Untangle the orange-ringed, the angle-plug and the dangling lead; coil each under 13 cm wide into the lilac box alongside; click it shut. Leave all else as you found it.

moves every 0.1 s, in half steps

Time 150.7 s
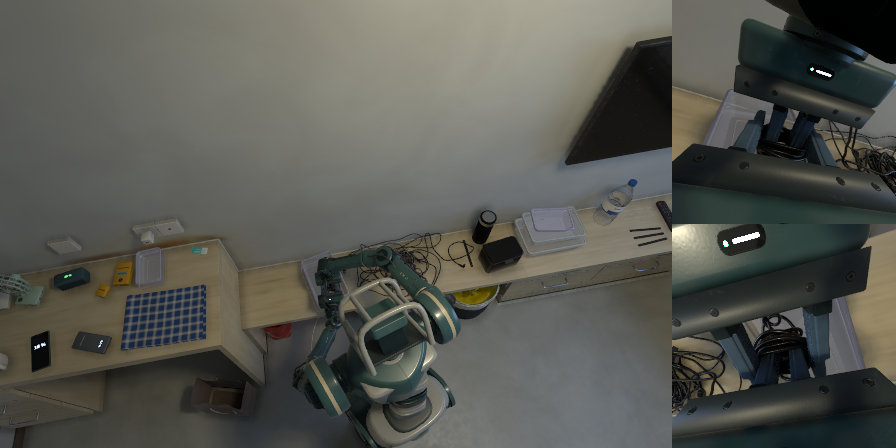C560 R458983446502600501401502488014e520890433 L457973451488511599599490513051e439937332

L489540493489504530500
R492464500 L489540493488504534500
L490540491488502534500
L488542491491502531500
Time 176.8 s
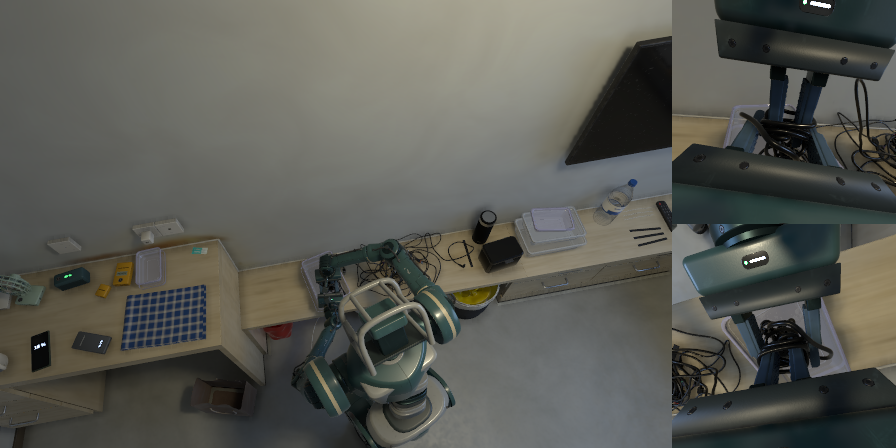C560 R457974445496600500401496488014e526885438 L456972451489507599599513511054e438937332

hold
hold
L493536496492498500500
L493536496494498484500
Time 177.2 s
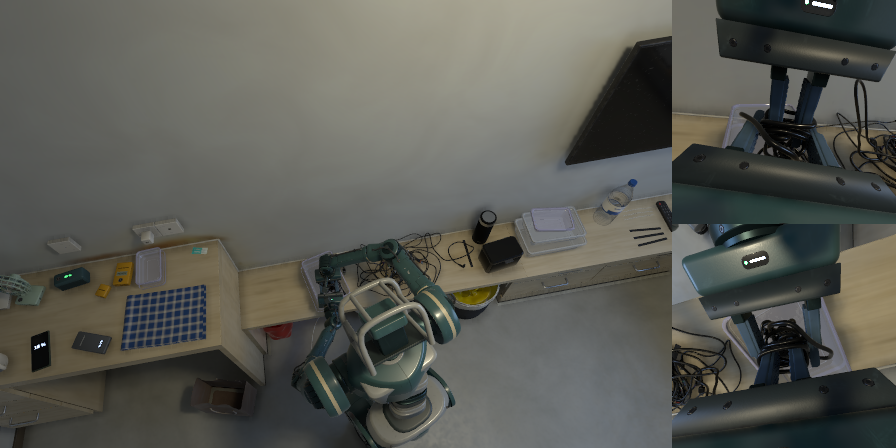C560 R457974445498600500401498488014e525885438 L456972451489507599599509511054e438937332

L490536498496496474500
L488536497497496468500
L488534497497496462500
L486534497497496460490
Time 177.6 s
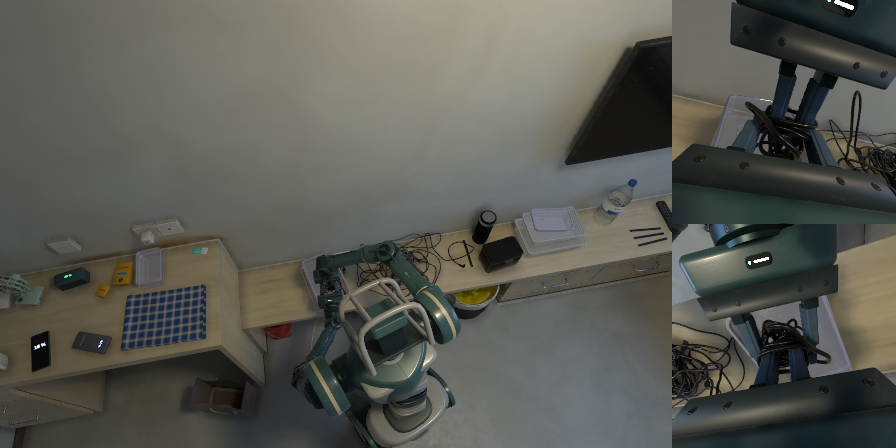C560 R457974445502600501401503488014e522885436 L456973451489508599599490511052e438937332

L488530499496496472490
L488530499495496488490
L484530498493496494490
L484530498493496494490
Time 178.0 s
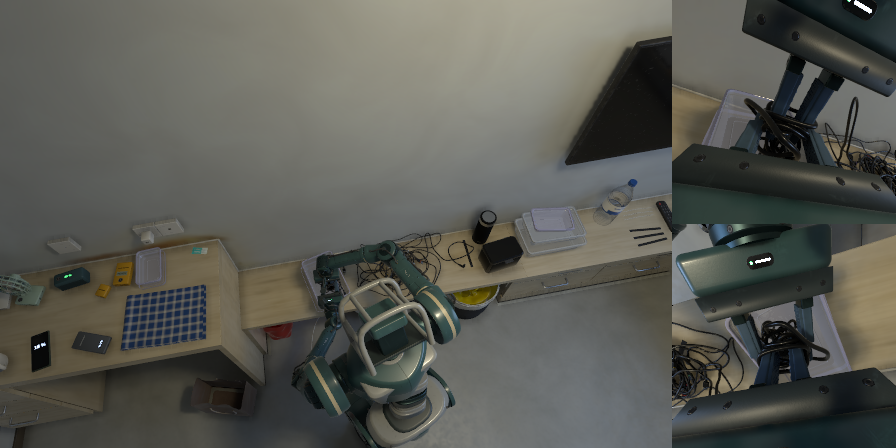C560 R457974445502600501401502488014e523885436 L457973451490508599598483512049e438937333

L484530498495496495490
hold
hold
hold
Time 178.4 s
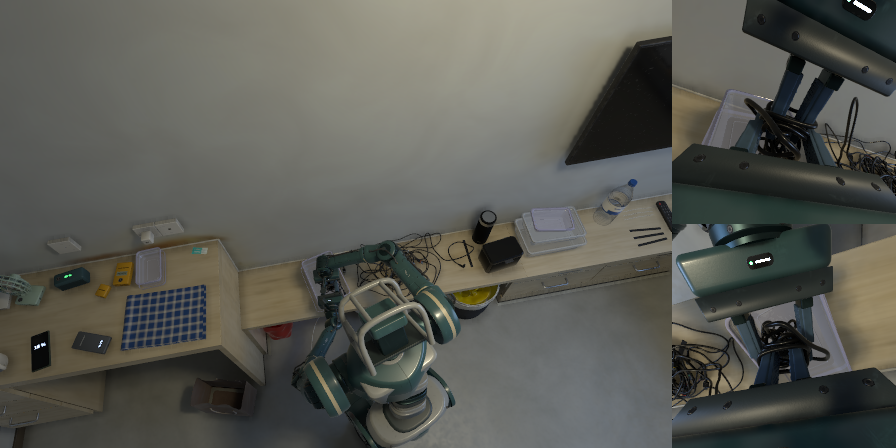C560 R457974445502600501401502487014e523885436 L457973451489507599598483512049e438937333

R494478490 L484528498490498506500
R494484490 L484526498488500516500
R498488491 L486522499486500523500
R499492494 L490518500487500528500
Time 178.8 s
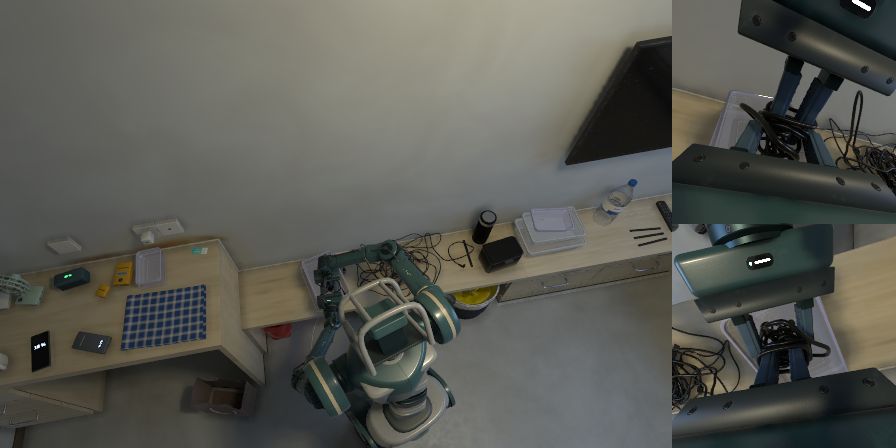C560 R456974445496600500401496488014e524885437 L456974450490511599599491511048e438937332

R501500494 L492514500490500524500
R503508495
R505506495
hold
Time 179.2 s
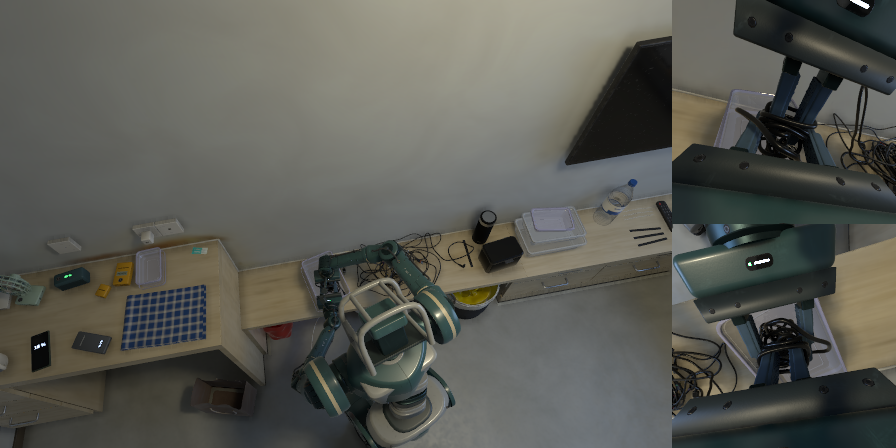C560 R456975444495600499401495488014e525886437 L455975450490513599599495511048e438937331

hold
L495504503497498514527
hold
hold
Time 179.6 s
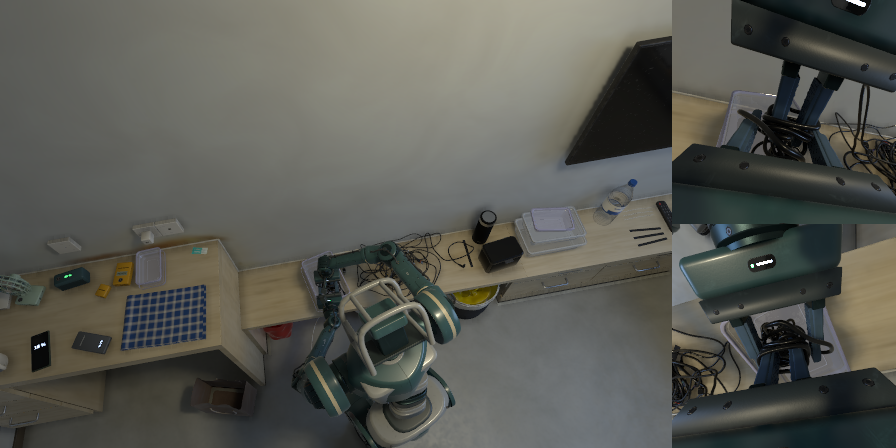C560 R457976444500600500401500488014e524886436 L455975450488514598599498512065e438937331

hold
L502500500
hold
hold
hold
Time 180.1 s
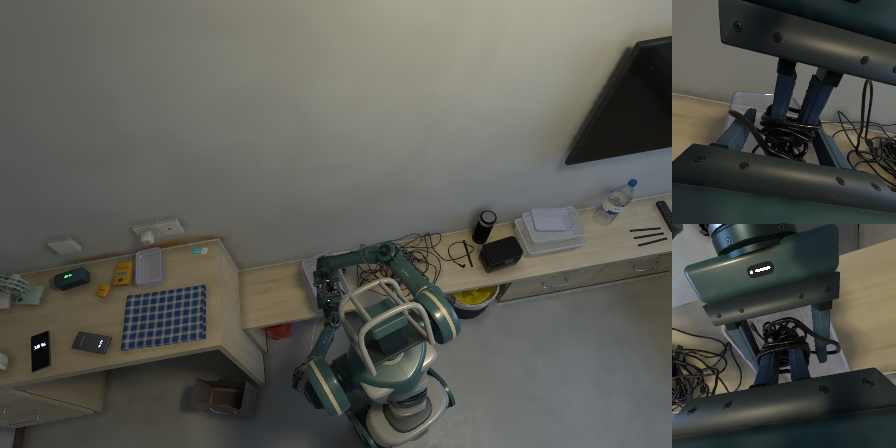C560 R456976444500600500401500488014e523886436 L455975450488514598599501512075e439937331

L501496478
L504494456
L503492445
R500502500 L504492448
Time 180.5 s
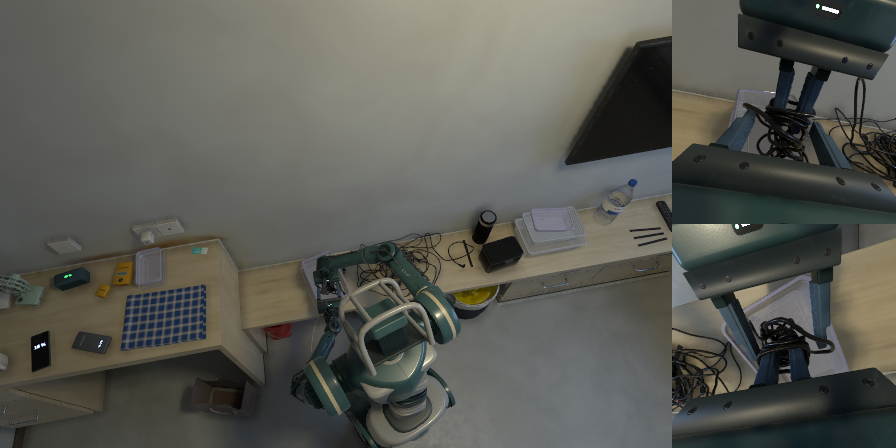C560 R456976444500600500401500488014e523886436 L455974443488514598599501512075e437938324

R500518500 L505492446
R498534501e487518487 L504492450
R498542501 L501494469
R497542505 L500498490
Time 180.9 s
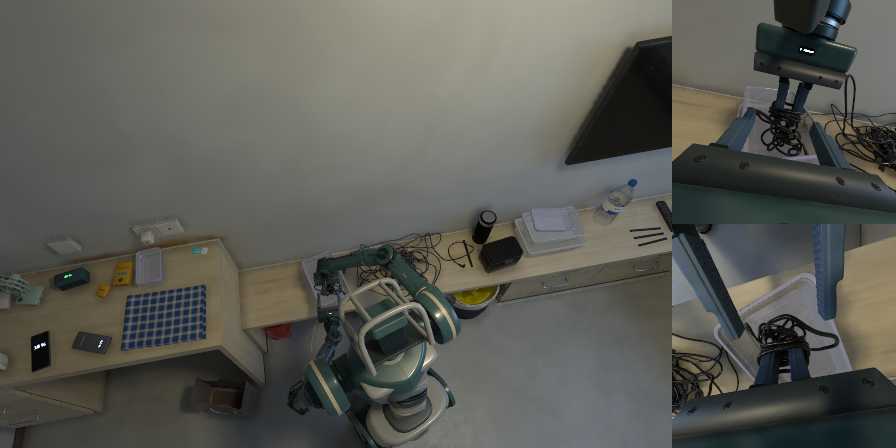C560 R456981444500600500401500488014e521890434 L456973434488514598599501512075e435939315

R497544503
R495540503 L500500500
R496524499
R500510500
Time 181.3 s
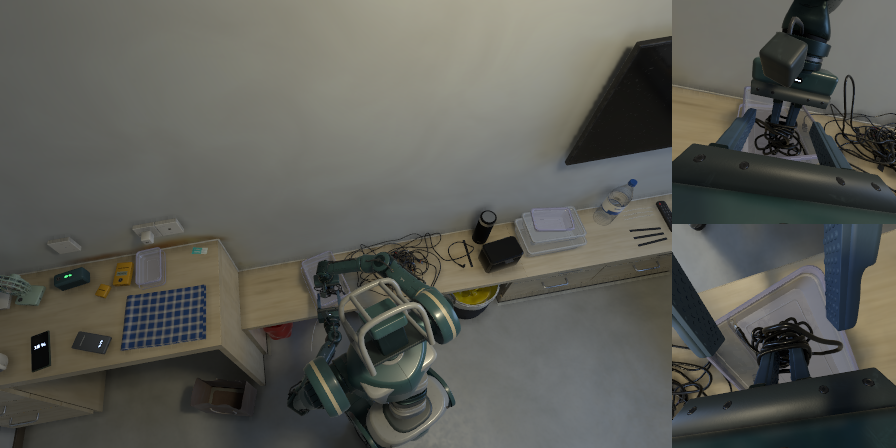C560 R456988445500600500401500488014e518895429 L456973434488514598599501512075e435939315

hold
hold
R500500498500500500516
hold
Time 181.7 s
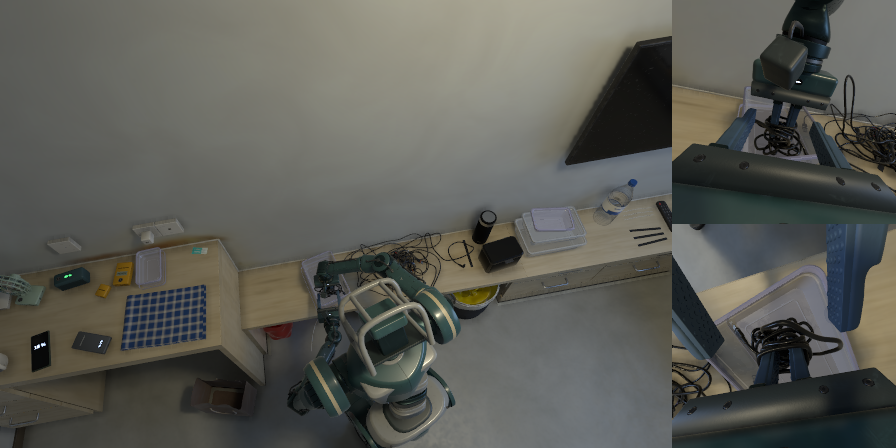C560 R456989445500600500401500488014e518895429 L456973434488514598599501512075e435939315

hold
hold
hold
hold
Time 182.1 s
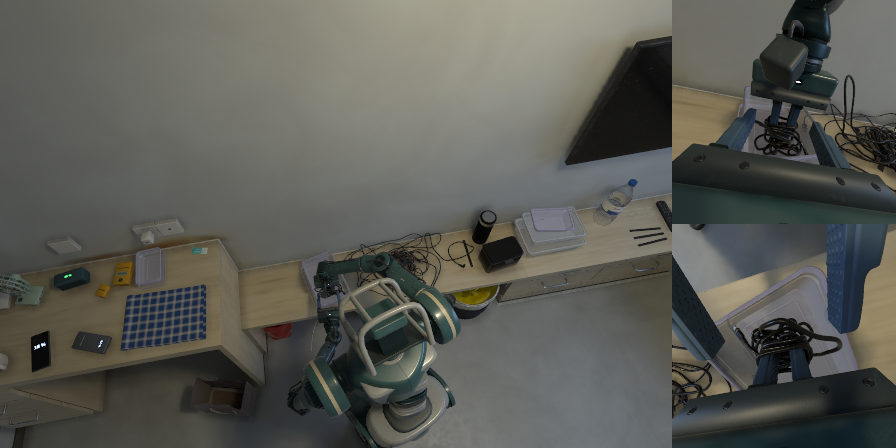C560 R456989445500600500401500488016e518895429 L456973434488514598599501512075e435939315

hold
hold
hold
R500502500
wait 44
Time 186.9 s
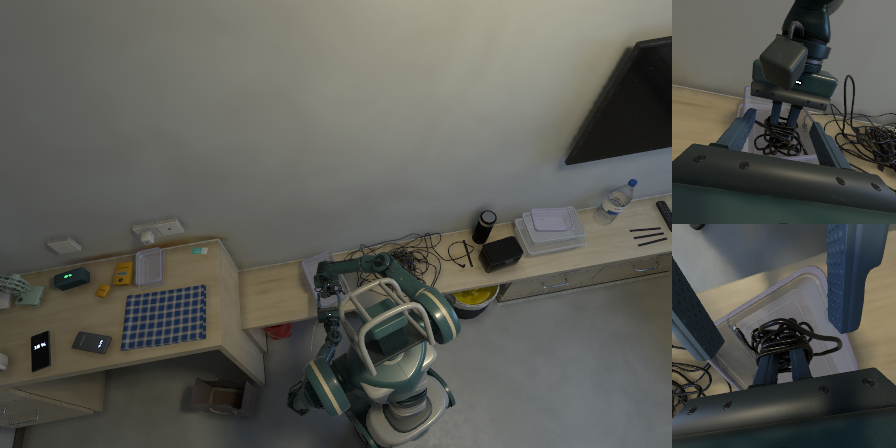C560 R456989445500600500401500488016e518895429 L456973434488514598599501512075e435939315

R500500500500500500497 L497508528500500500481
L493514556
L493512562
L495508548
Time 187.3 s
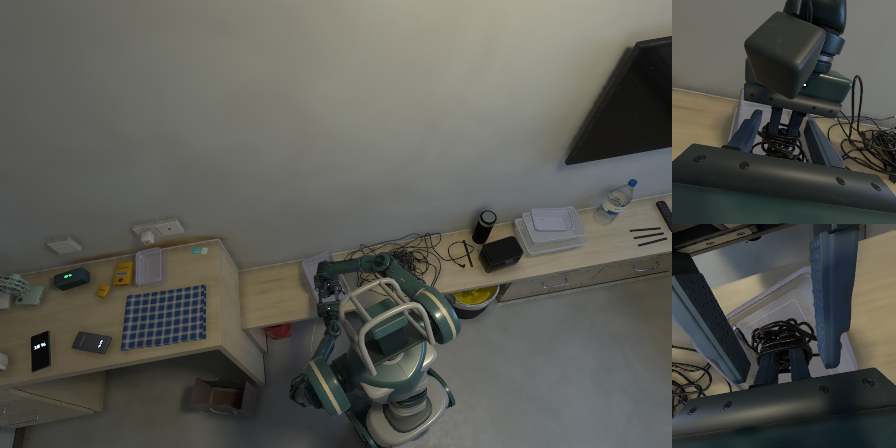C560 R456989445500600500401500488015e518895429 L455975442488514598599501512056e437939323

L496506542
L495506538
L496504524
hold
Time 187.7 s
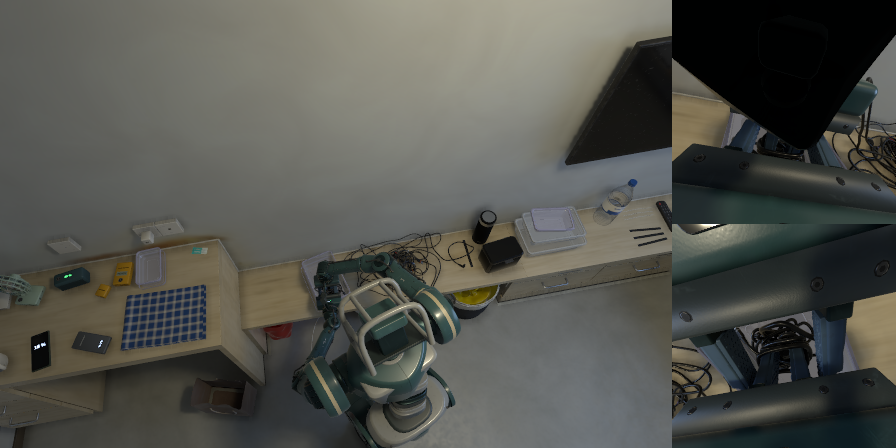C560 R456989445500600500401500488015e518895429 L454976450488514598599501512056e439938331

L500500500
hold
L500502500500500500493
R500500500 L500504500
R500498500 L500508500
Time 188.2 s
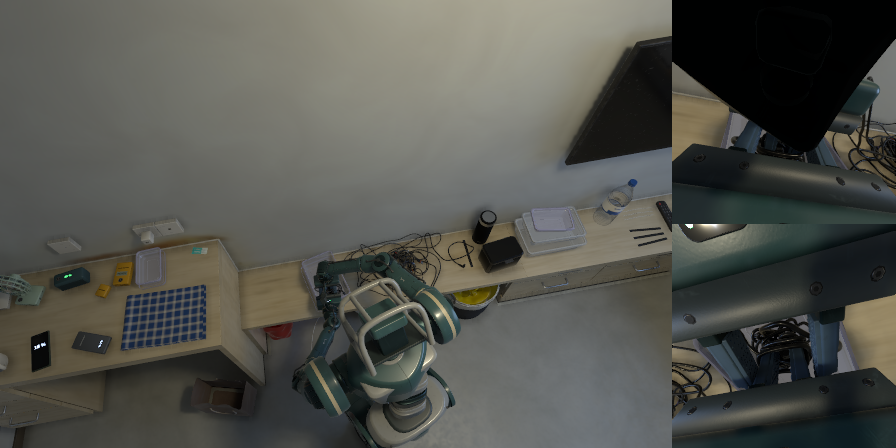C560 R456989445500600500401500488015e518895429 L454976450488514598599501512049e439938331

R500492500 L500512500
R500484500 L500512500
R500478502
R500476500
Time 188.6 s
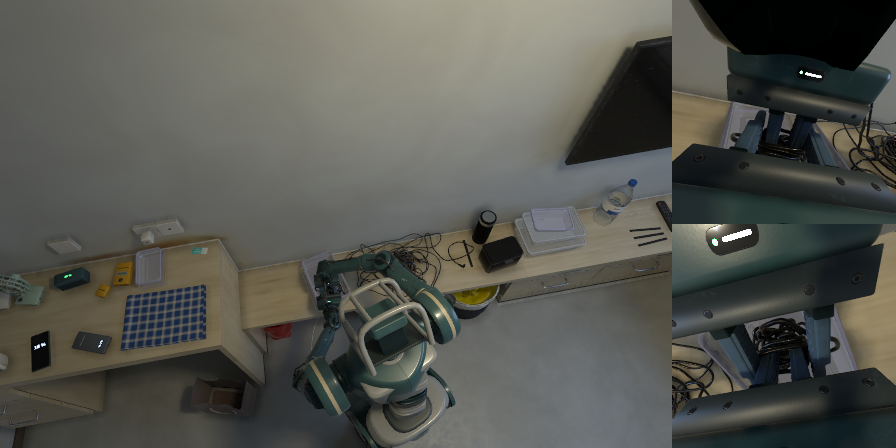C560 R456987445500600500401500488015e519894431 L454977450488513598599500512049e439937332

R498472500
R498470500
R496466499
R494462499
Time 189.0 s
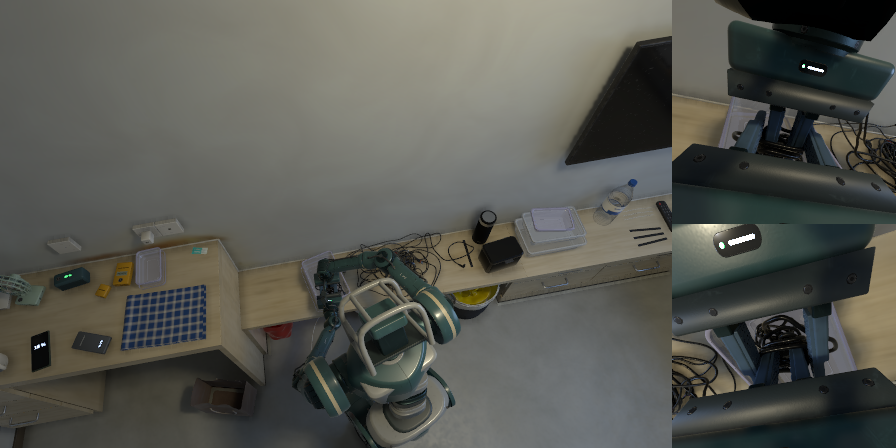C560 R456984445500600500401500488015e520892432 L455975450488512599599500512049e439937331

R495458497e505468514
R493456496e505466514
R493460496e503472513
hold
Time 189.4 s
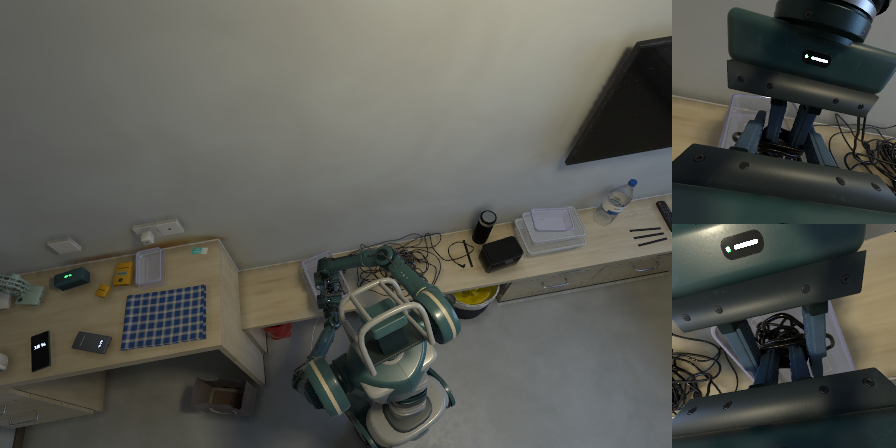C560 R456981445500600501401500488015e521889434 L455976450488513598599500512049e439937331

hold
R500492500
L500500500
hold
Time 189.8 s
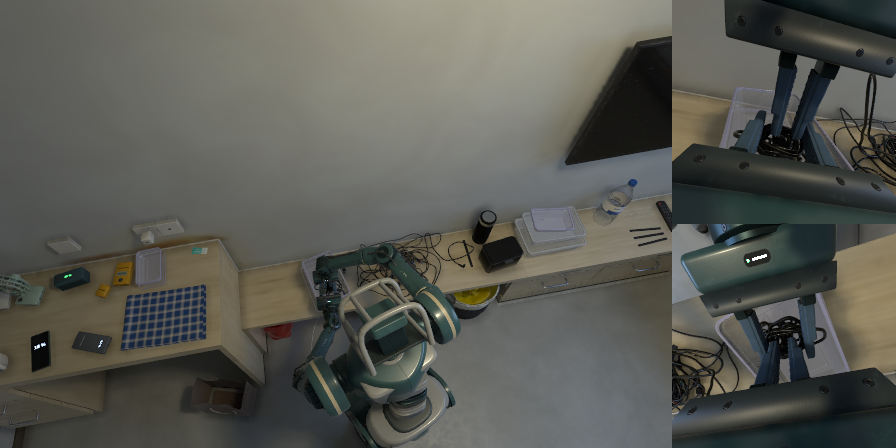C560 R456977445500600500401500488013e521887435 L454978450488514598599501512049e439938332

R500504498
R500504498500500500503
hold
hold
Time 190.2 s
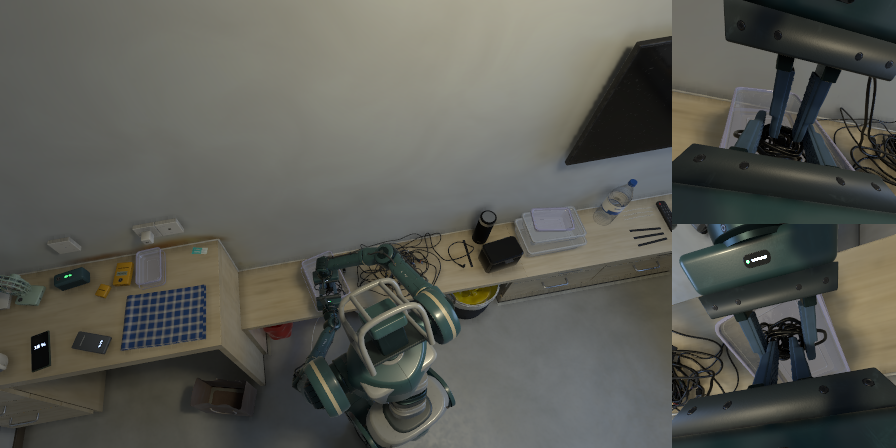C560 R456978445500600500401500488016e521888435 L454978450488514598599501512049e439938332

hold
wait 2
R500466500500500500540 L501486488500500500503
R500434500500504500540 L501470471
R502434500500514500539 L503464445
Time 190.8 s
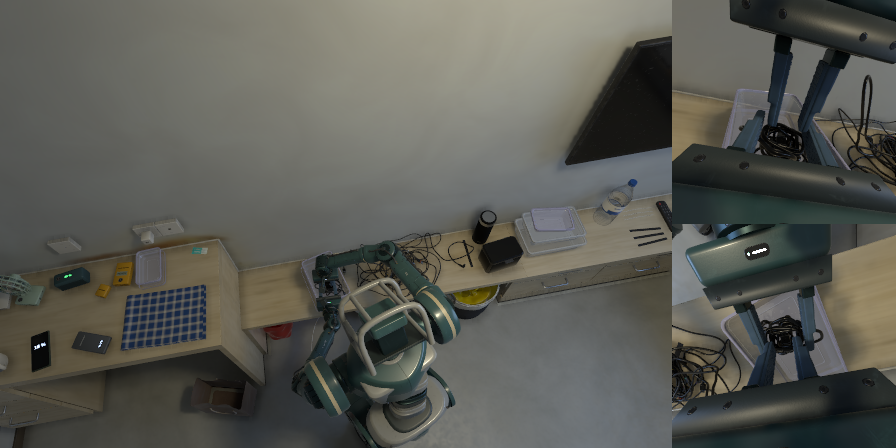C560 R455971444500600500401500489029e522883437 L455975447488514598599501512053e438938328

R508458502500526500500 L501470426498500500487e471500423
R508472500498532500500 L498472430492508500500
R506476499500534500500e506478508 L492470447483514502500
R506482499500534500500 L488470464479520503500
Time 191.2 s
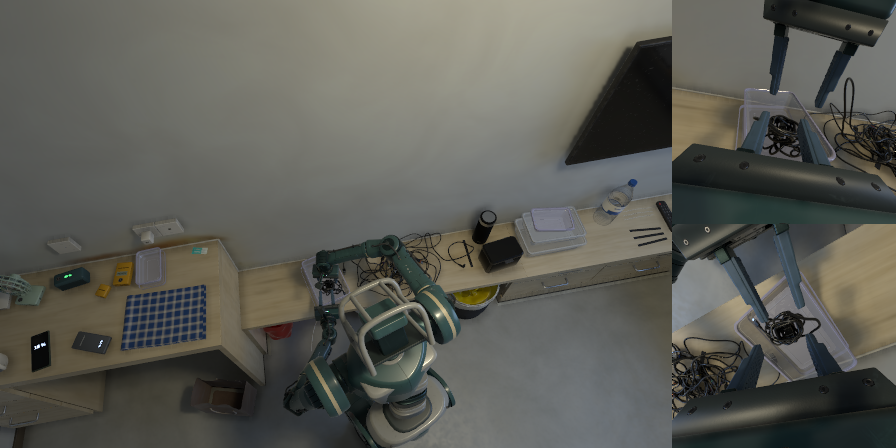C560 R457964444500600500400500510059e525878439 L454969433493521598600502507040e430936313

R506480501500534500500 L488468472475524502500
R508480500500534500500 L486472474473524502500
R507480498500530498500 L486474472473524502500
R504488499500520498500 L486474472473524502500
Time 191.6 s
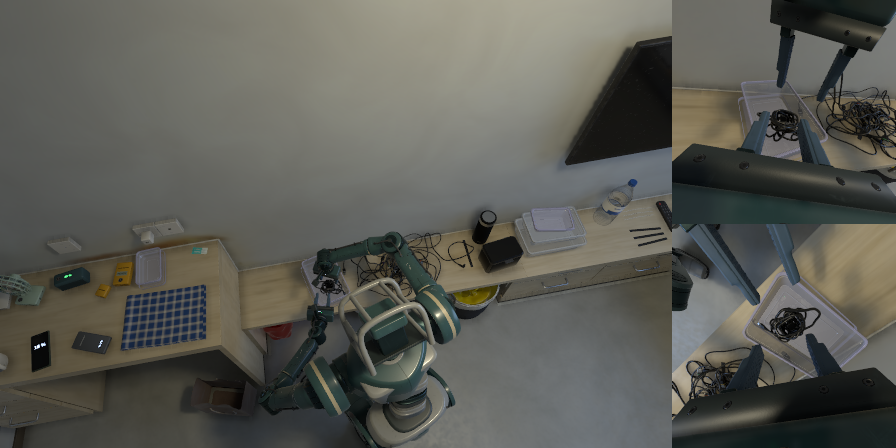C560 R458960444500600500406500533059e527875441 L451963428508538592599503490040e409923314

L486474472471522501500
L484472472470522503500
L484474472473520502500
L488484481484514500500
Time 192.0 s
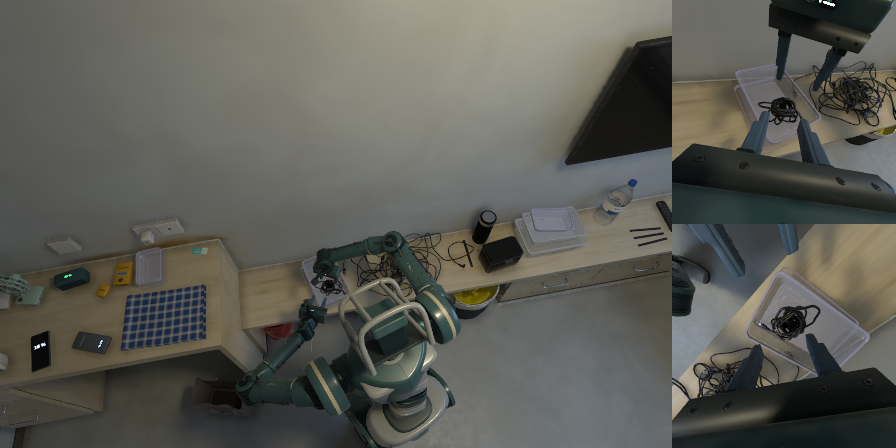C560 R458959444500600500407500536059e527875441 L448957422519554582597502476040e394903320

hold
hold
hold
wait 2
R500498502
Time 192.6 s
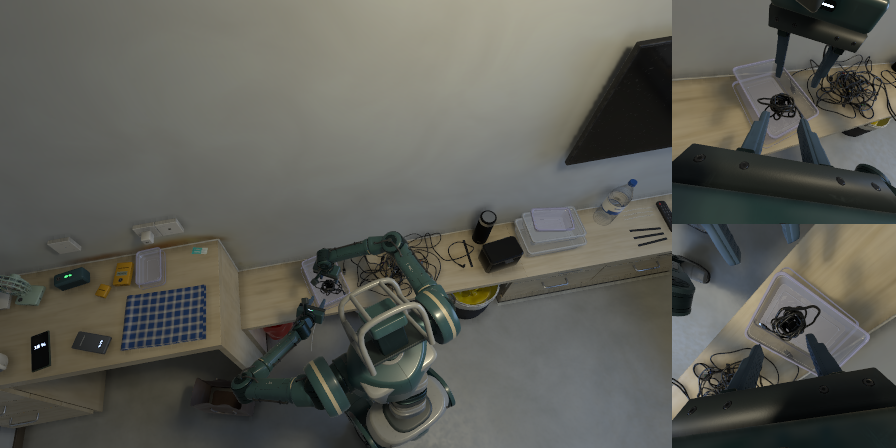C560 R458959444500600500407500536059e527875441 L447956421523557579596501472040e392900320

hold
R500498502
hold
hold
R496506501500540500530 L488500489500504500500
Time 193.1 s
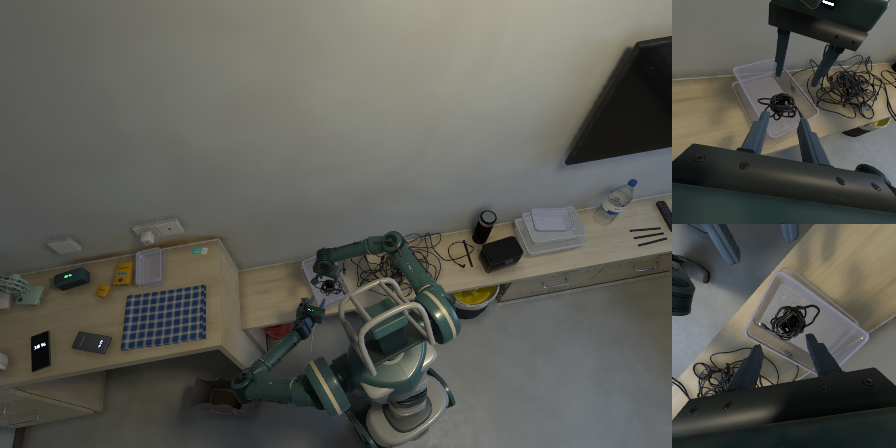C560 R458959445500600500407500536059e527875441 L447956421523557579596501472040e392900320

R490514500500580500500e487504493 L477500476500508500500
R486518499500598500500e484504490 L468498470500512500500
R486518499502600500500e484506490 L470498470500512500500
R487518501500600500500e484512490 L470500470500512500500
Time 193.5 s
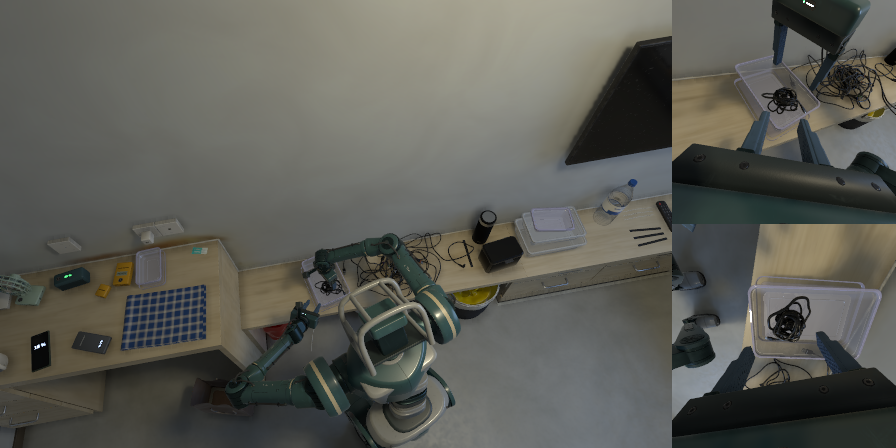C560 R456962445500600500446500584089e524876439 L442956415528557577594501465040e389894315

R486518499500600500500 L471502468500512500500
R486518499500600500500 L470500470500512500500
R486518499500600500500 L474500473500512500500
R485518501500598500500e479510487 L481500483
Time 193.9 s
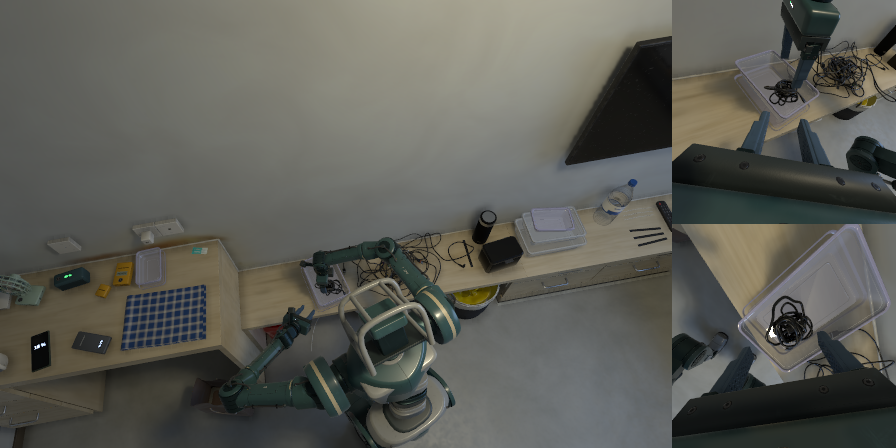C560 R453966445500600500506500600089e521880437 L437956410534557575591501458040e386886311

R485518501500598498500
R485516501502600499500
R488518499502598500500
R488522499502588500500
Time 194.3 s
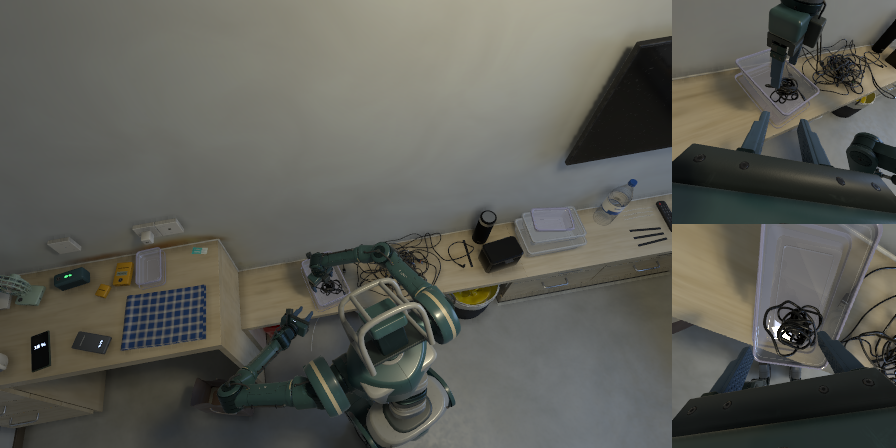C560 R450970445500600500576500565089e517882433 L435956408535557574590501456040e386885311

R490530500500572500500e482518481
R494538501500542500500
R500548500
R504548501
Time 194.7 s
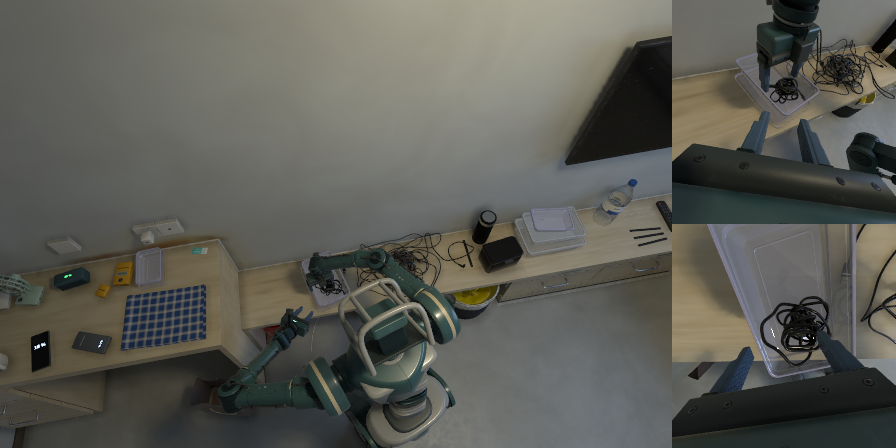C560 R449978445500600500593500536089e513888429 L435956408535557574590501456040e386885311

R507542504
R513534505
R517530506500500500460
R517524506500500500460
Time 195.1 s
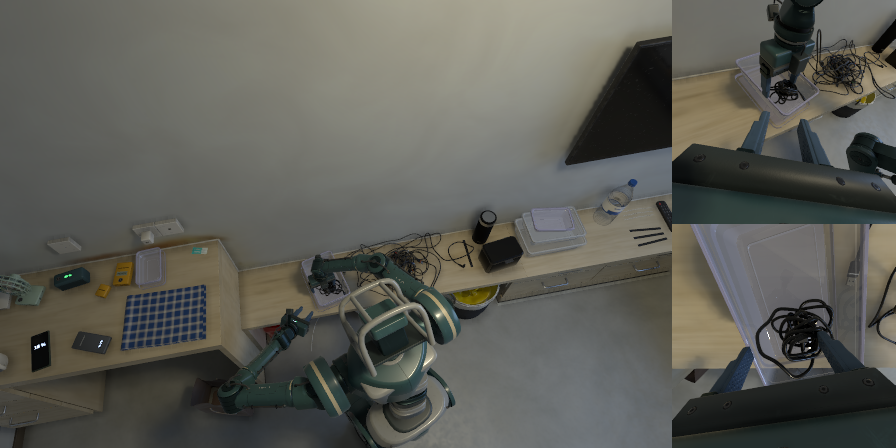C560 R450983445498600500593502537090e514892428 L435956408535557574590501456040e386885311

R517524504501500496460
R521522507502500492460
R519522505502500490460
R517522504502500490460
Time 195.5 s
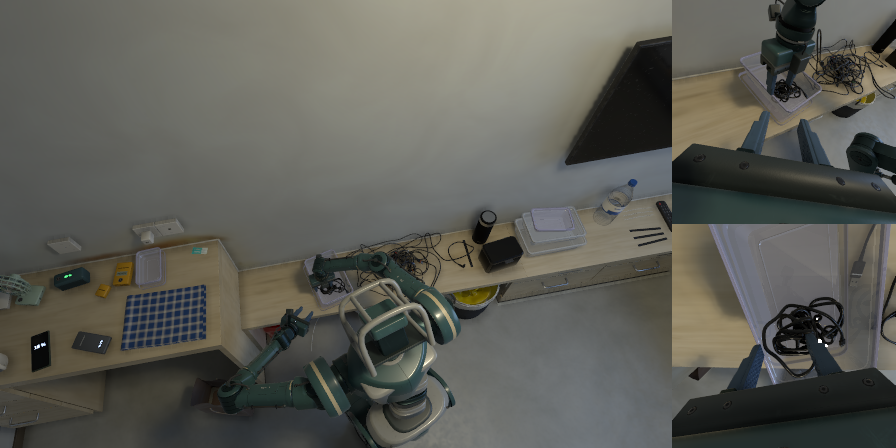C560 R450983445496600499593504537055e515892429 L435956408535557574590501456040e386885311

R520524503502500490460
R518524502502500492460
R518524502502500492463
hold
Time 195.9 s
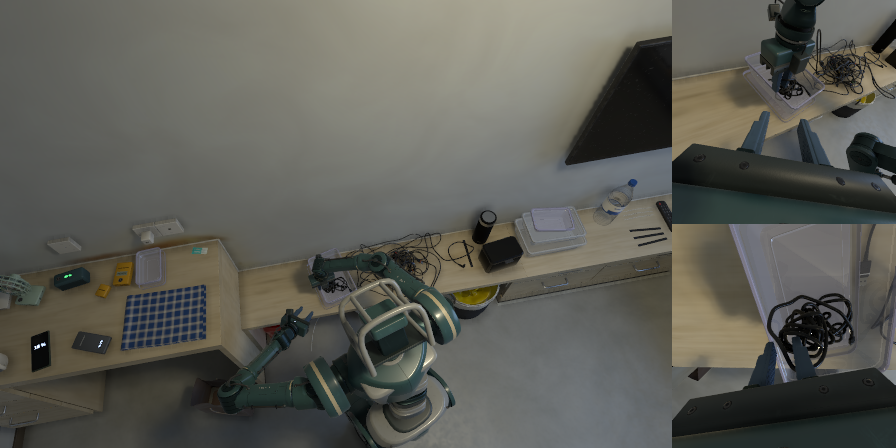C560 R450983445496600499593504537023e515892429 L435956408535557574590501456040e386885311

hold
hold
hold
hold
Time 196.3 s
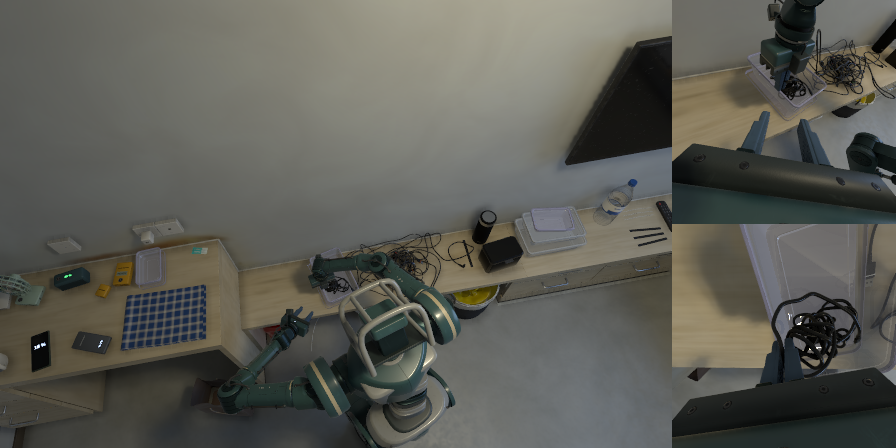C560 R450983445497600499593503537004e515892429 L435956408535557574590501456040e386885311

hold
hold
hold
hold
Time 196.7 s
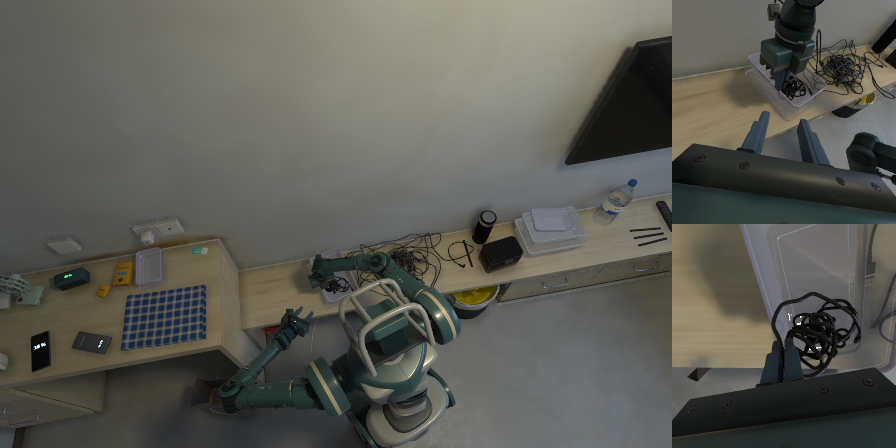C560 R450983445497600500593503537004e515892429 L435956408535557574590501456040e386885311

L500502502
hold
L501504502
hold
L500502502
R517522504
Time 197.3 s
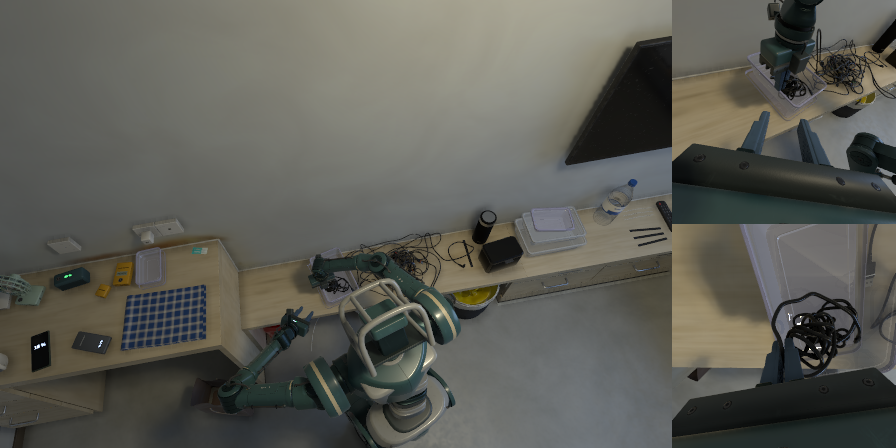C560 R450983445497600500593503537004e515892429 L435956408535557574590501456040e386885311

R512508503
R504494501
R497492497
R495492497
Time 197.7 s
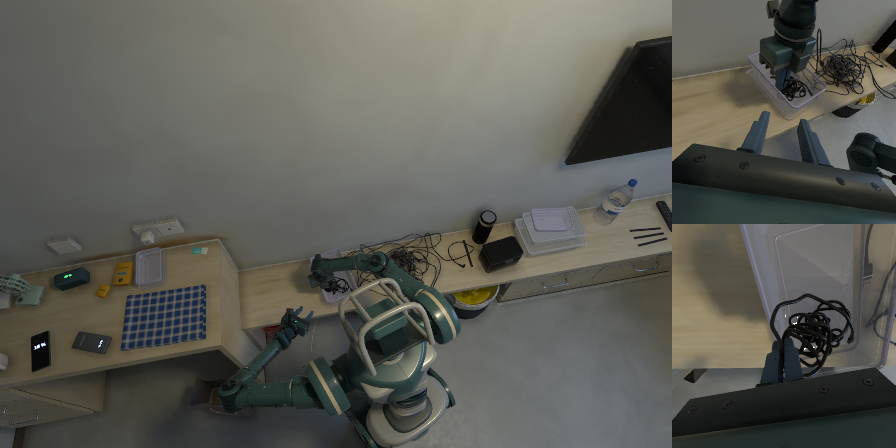C560 R450982445500600500593500537004e514891428 L435956408535557574590501456040e386885311

hold
hold
R523502506500490500500
R545508509500478500500e533486533
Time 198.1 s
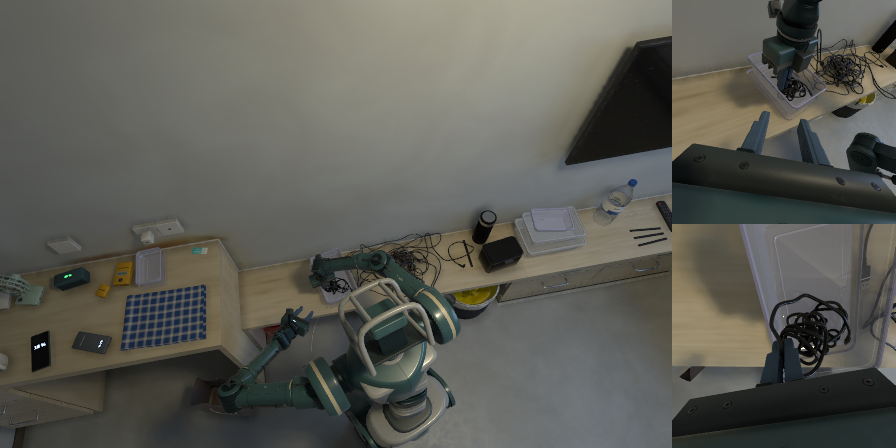C560 R453982446500600500591500541004e515891429 L435956408535557574590501456040e386885311

R553520509498468500500
R545530503498460500500
R540542497500452500500
R536548496500448500500
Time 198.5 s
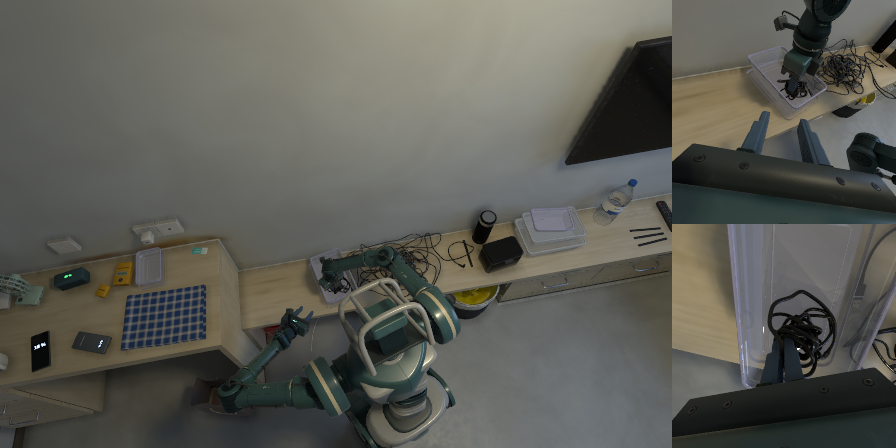C560 R462989446500600500574500567004e522891434 L435956408535557574590501456040e386885311

R534550494500446500500
R534550496500450500510
R523536499500468498500
hold
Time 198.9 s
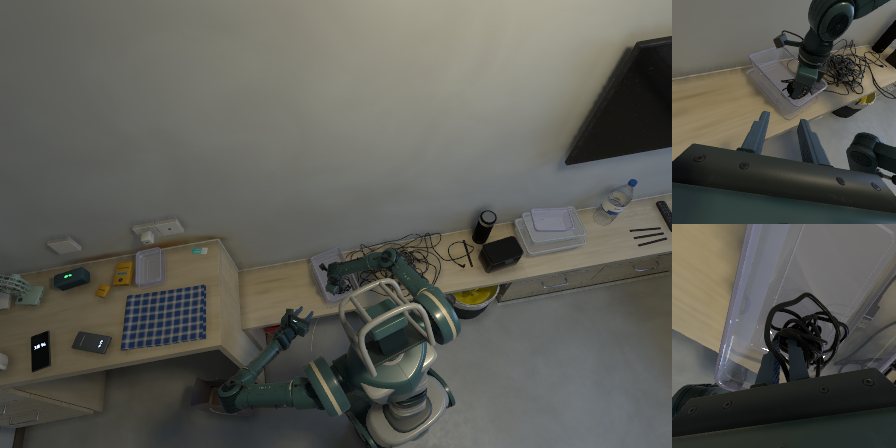C560 R466994445499600500552500585013e525895434 L435956408535557574590501456040e386885311

R510518502499498498500
R508512500
R504488499e502484509
R499460498500500498540
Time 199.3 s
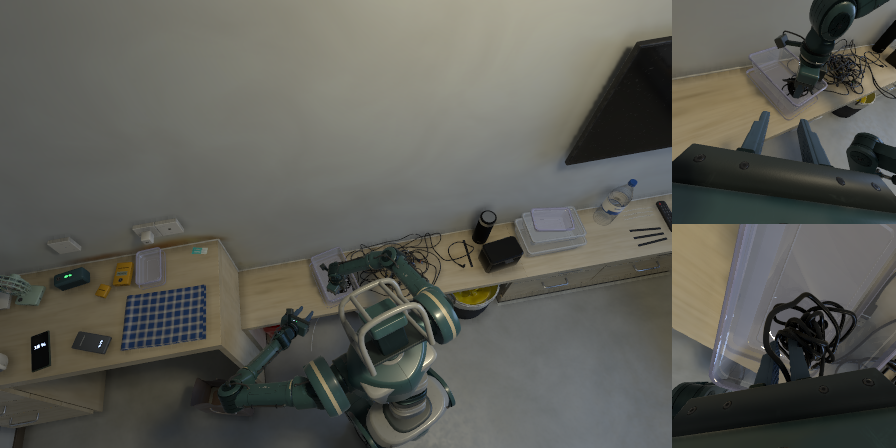C560 R467993445500600500551500586018e526894435 L435956408535557574590501456040e386885311

R494440501500498500540
R495436503500492500537
R494438509500472500500
R491440512498452500500
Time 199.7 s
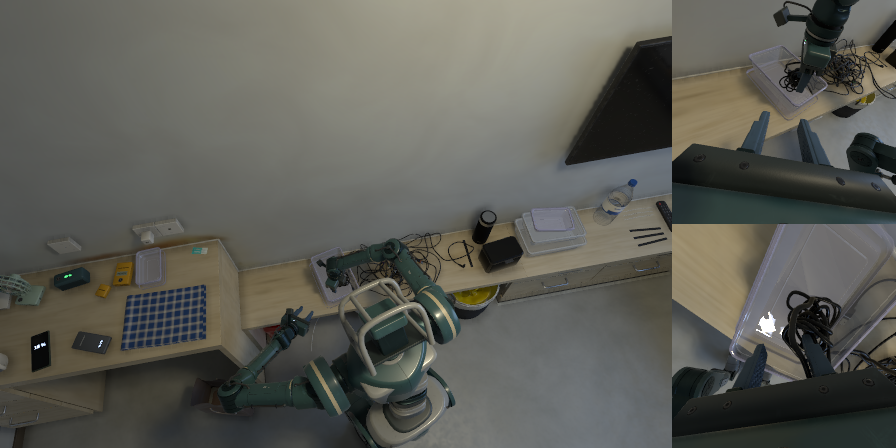C560 R465980446500600500539500592054e528886439 L435956408535557574590501456040e386885311

R490440514498442500500e502462511
R494442515500440500500
R492442517500440500500
R492444517500440500500
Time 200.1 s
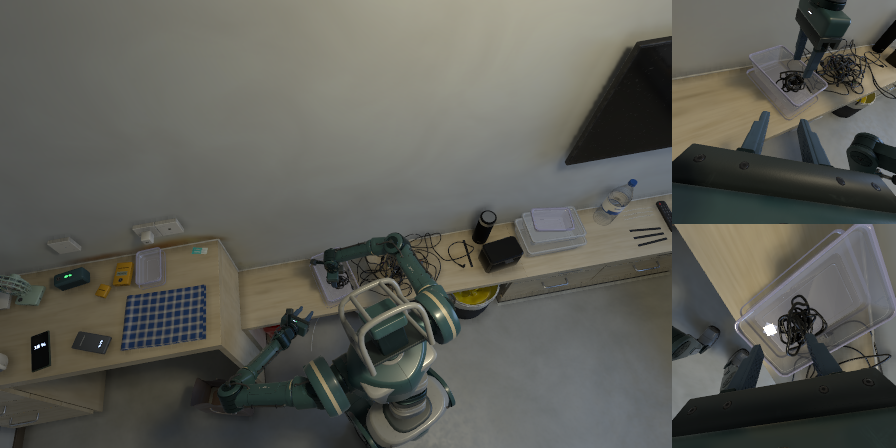C560 R464968449500600500497500600060e529879441 L435956408535557574590501456040e386885311

R492442517500438500500
R494446515500442500500
R496466509500464500500
hold
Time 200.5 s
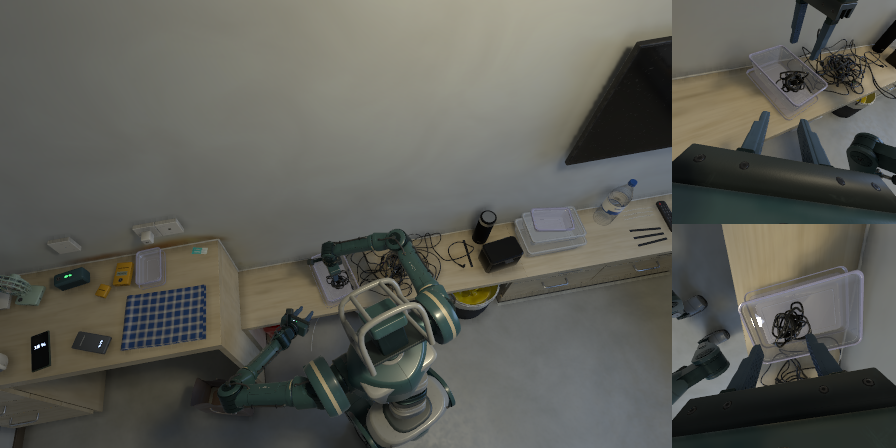C560 R463959452500600500465500594060e531874442 L435956408535557574590501456040e386885311

hold
hold
hold
R498506500498456500470e497498497
R498512500498412500500
